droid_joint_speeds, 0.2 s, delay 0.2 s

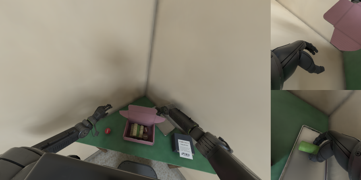R joints 38 19 -60 56 50 -42 3, 544 -99 23, -21 2 -98, 87 47 -18, 38, tips 12 14 104, 20 65 105, 5 65 106, -8 34 56, -18 33 50. L joints -23 55 -20 105 47 25 -15, 430 272 181, 74 -23 -64, -53 39 -75, 50, tips 13 -8 104, 20 -70 105, 6 -71 105, -8 -34 55, -18 -33 50. Torso joints 880. Base. Camera 131 16 770, 67 13 -73, 19 -98 0

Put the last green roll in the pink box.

[0.00, -0.02, 0.00, -0.04, 0.00, 0.02, -0.01, 0.70, 0.000, 0.000, 0.000, 0.000, -0.020, 0.000, 0.002, -0.012, 0.000, 0.000, 0.000, 0.000, 0.000, 0.000, 0.000, 0.00, 0.00, 0.00, 0.00, 0.00, 0.00, 0.00, 0.38, 0.000, 0.000, 0.000, 0.000, 0.000, 0.000, 0.000, 0.000, 0.000, 0.000, 0.000, 0.000, 0.000, 0.000, 0.000, 0.000, 0.000, 0.000, 0.00]
